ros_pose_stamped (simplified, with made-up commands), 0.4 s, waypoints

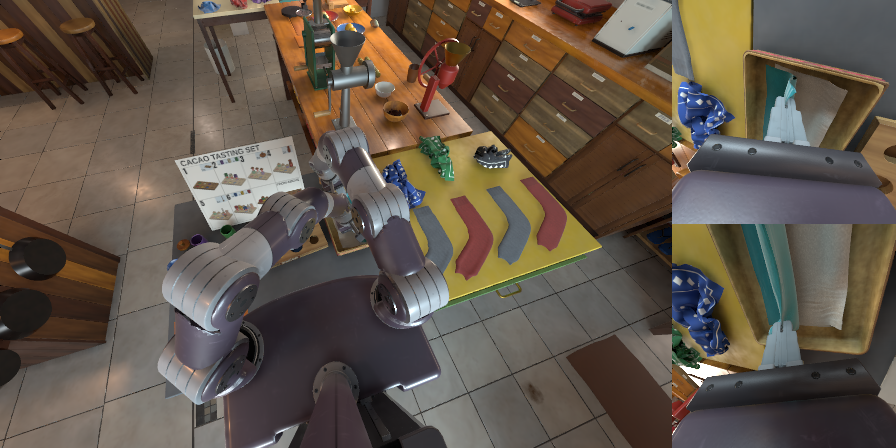R 551 -221 78, 0 -38 -92, 1 92 -38, 2. L 366 -223 78, 0 -39 -92, 1 92 -38, 2. Base. Camera 7 -21 845, 47 -14 -87, -30 -96 0
right_pose: {position: {x: 0.5513, y: -0.2208, z: 0.0783}, orientation: {x: 0.004, y: 0.981, z: -0.194, w: 0.003}}
right_gripper: {position: 0.0017}
left_pose: {position: {x: 0.3656, y: -0.2227, z: 0.0784}, orientation: {x: 0.007, y: 0.981, z: -0.196, w: 0.002}}
left_gripper: {position: 0.0020}
base: {forward: 0.0000, left: 0.0000, turn_left: 0.000}

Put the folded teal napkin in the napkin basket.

right_pose: {position: {x: 0.5511, y: -0.1994, z: 0.0541}, orientation: {x: 0.000, y: 0.978, z: -0.209, w: 0.005}}
right_gripper: {position: 0.0000}
left_pose: {position: {x: 0.3660, y: -0.2013, z: 0.0539}, orientation: {x: 0.007, y: 0.977, z: -0.212, w: 0.002}}
left_gripper: {position: 0.0000}
